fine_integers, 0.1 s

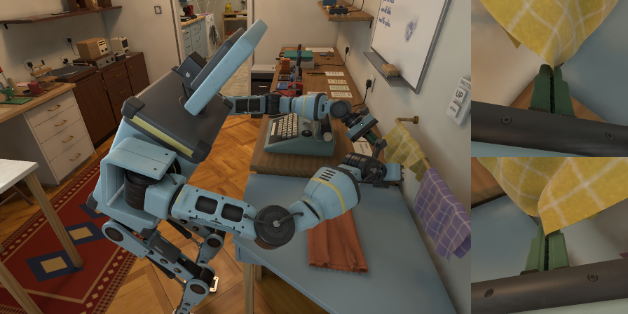R 777 41 910, 72 49 -49, 70 -50 51, 2. L 776 246 906, 71 -50 -50, -71 -50 -50, 2. Base. Camera 424 -732 1459, -18 82 -55, 98 19 -4
77674,4096,91000,22088,15604,15756,180,77613,24650,90642,-22192,15690,-15714,180,0,0,0

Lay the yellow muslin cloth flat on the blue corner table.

75684,3996,92815,22286,15648,15605,238,75619,24651,92350,-22287,15729,-15637,317,4,6,2
